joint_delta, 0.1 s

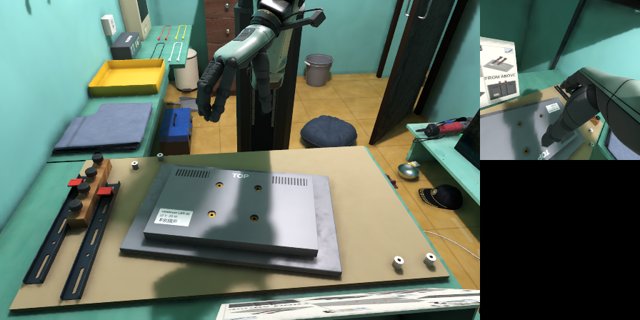R joints -16 14 133 -35 -105 39, 592 31 288, 29 2 -96, 71 -67 20, 115, tips 19 -13 148, 27 125 149, 5 126 150, -16 126 145. Torso joints 684. Base. Camera 1131 139 595, -76 -16 -62, -20 98 -1

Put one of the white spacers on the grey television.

R499499502499500500500t500500500 B504500498
